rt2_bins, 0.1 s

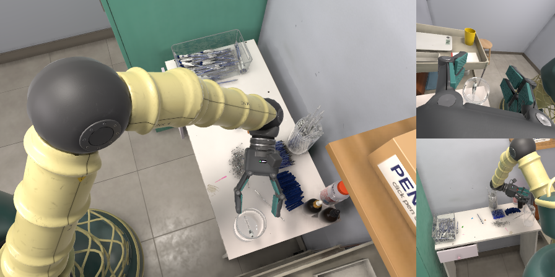R 457 -586 967, -86 -35 -38, -37 93 -1, 79. Camera 281 -537 1719, 35 18 -92, 46 -89 0

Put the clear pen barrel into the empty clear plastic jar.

0 128 128 128 129 127 127 0
